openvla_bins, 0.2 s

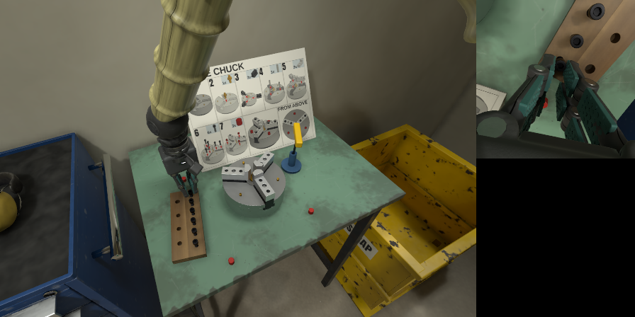R -142 75 684, 3 69 72, -89 35 -30, 14. Camera 582, -4 -70 -71

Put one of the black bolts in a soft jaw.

128 128 128 128 128 128 0
